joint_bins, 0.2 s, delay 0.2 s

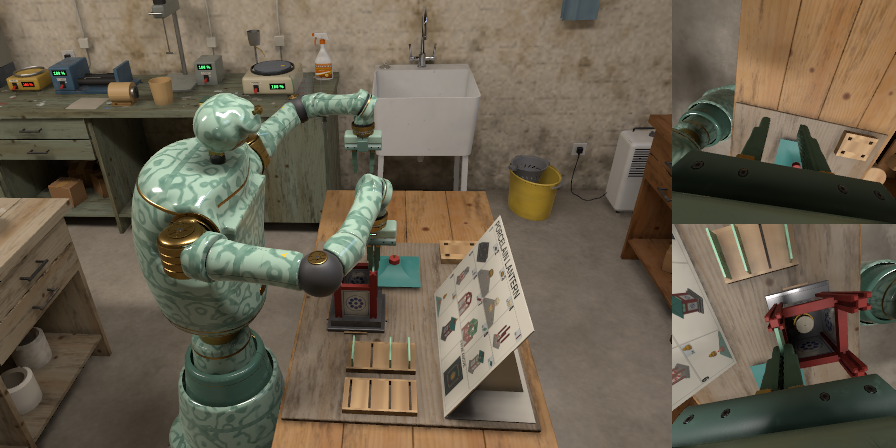R joints 99 16 -83 96 132 -120 27, 465 -22 1000, 0 0 -100, -100 -6 0, 3. L joints 120 79 -92 117 150 -131 1, 394 387 1064, -1 1 -100, 100 6 -1, 39. Torso joints 290. Base. Camera 581 -1159 1839, -15 83 -53, 99 15 -4

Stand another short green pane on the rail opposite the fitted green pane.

130 128 128 127 130 127 128 51 128 128 128 128 128 128 128 90 128 128 128 128
